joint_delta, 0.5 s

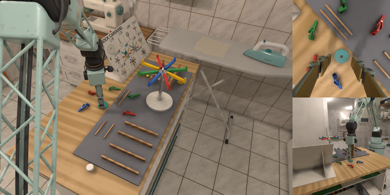R joints -13 39 103 1 39 74, 777 168 890, -1 0 -100, -88 -48 0, 74. Torso joints 60. Base. Camera 70 -247 1726, 68 15 -72, 24 -97 3

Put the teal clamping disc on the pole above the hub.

R498515509495474506500 B500500500
